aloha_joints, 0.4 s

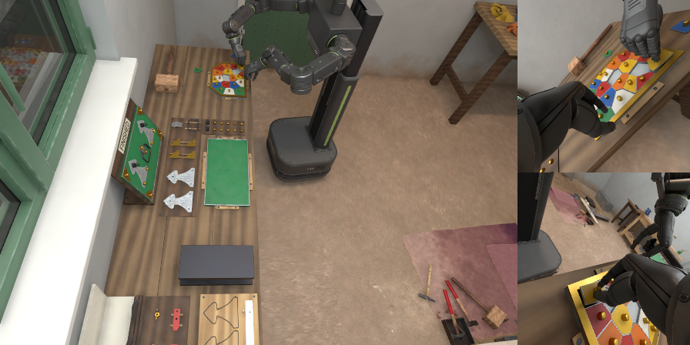R joints 69 40 -79 88 112 -72 -73, 477 -99 41, -1 4 -100, -39 92 4, 1, tips 13 30 105, 14 48 106, 5 38 54, -9 36 48, -18 34 44. L joints 92 39 -107 126 45 -67 82, 460 62 76, -1 0 -100, -95 30 1, 10, tips 12 -23 105, 12 -55 106, 6 -36 62, -9 -34 56, -18 -33 50. Torso joints 665. Base. Camera 849 1436 1251, -21 -54 -81, -97 21 11
[1.613, 0.687, -1.869, 2.191, 0.780, -1.165, 1.427, 0.12, 0.012, -0.023, 0.105, 0.012, -0.055, 0.106, 0.006, -0.036, 0.062, -0.009, -0.034, 0.056, -0.018, -0.033, 0.050, 1.210, 0.698, -1.387, 1.542, 1.949, -1.252, -1.271, 0.01, 0.013, 0.030, 0.105, 0.014, 0.048, 0.106, 0.005, 0.038, 0.054, -0.009, 0.036, 0.048, -0.018, 0.034, 0.044, 0.665, 0.000, 0.000, 0.000]

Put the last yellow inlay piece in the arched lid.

[1.612, 0.687, -1.869, 2.191, 0.779, -1.165, 1.428, 0.12, 0.012, -0.023, 0.105, 0.012, -0.055, 0.106, 0.005, -0.036, 0.062, -0.009, -0.033, 0.055, -0.018, -0.033, 0.050, 1.251, 0.689, -1.469, 1.496, 2.042, -1.241, -1.385, 0.00, 0.014, 0.039, 0.103, 0.015, 0.040, 0.103, 0.005, 0.037, 0.055, -0.009, 0.035, 0.048, -0.018, 0.034, 0.045, 0.665, 0.000, 0.000, 0.000]
